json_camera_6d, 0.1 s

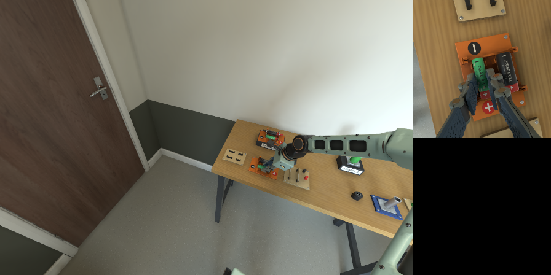R 301 151 818, -20 46 87, 38 -78 50, 18. Base. Camera 699, 0 -74 -67
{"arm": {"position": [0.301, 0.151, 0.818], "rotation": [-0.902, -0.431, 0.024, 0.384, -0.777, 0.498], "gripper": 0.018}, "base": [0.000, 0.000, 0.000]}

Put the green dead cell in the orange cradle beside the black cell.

{"arm": {"position": [0.302, 0.154, 0.820], "rotation": [-0.896, -0.444, 0.008, 0.389, -0.775, 0.498], "gripper": 0.012}, "base": [0.000, 0.000, 0.000]}
